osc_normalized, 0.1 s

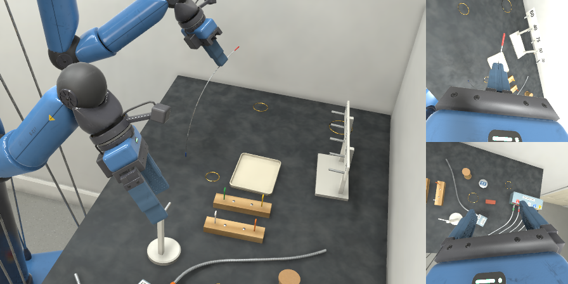R 538 -256 374, 57 -5 -82, 34 -90 29, 94. L 460 361 302, 53 20 -82, 77 -51 38, 0. Base. Camera 797 -855 1006, -22 76 -61, 95 31 5

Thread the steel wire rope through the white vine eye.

[0.000, 0.000, 0.000, 0.000, 0.000, 0.000, -1.00, 0.029, -0.158, 0.080, 0.050, 0.003, -0.148, 1.00, 0.000, 0.000, 0.000]
